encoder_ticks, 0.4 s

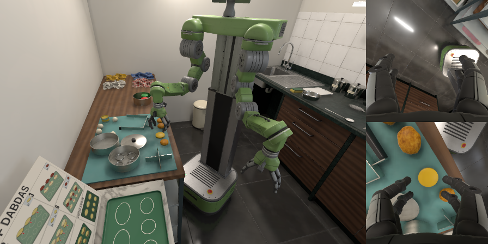R joints -5 -47 83 70 129 135 24, 388 -171 75, 0 0 -100, -35 94 0, 63, tips 18 -40 147, 18 40 147, -18 40 146, -18 -40 147. L joints 44 -27 71 66 57 -144 103, 343 454 83, 0 0 -100, 0 -100 0, 126, tips 18 74 147, 18 -74 147, -18 -74 147, -18 74 147. Torso joints 698. Base. Camera 975 544 708, -63 -56 -54, -68 74 3
1991,1511,2996,2849,3519,3586,2318,63,18,-40,147,18,40,147,-18,40,146,-18,-40,147,2552,1746,2859,2802,2698,407,3219,126,18,74,147,18,-74,147,-18,-74,147,-18,74,147,698,0,0,2048

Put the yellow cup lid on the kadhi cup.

1984,1505,2993,2858,3521,3586,2323,64,18,-40,147,18,40,147,-18,40,146,-18,-40,147,2552,1746,2859,2802,2698,407,3218,126,18,74,147,18,-74,147,-18,-74,147,-18,74,147,698,0,0,2048
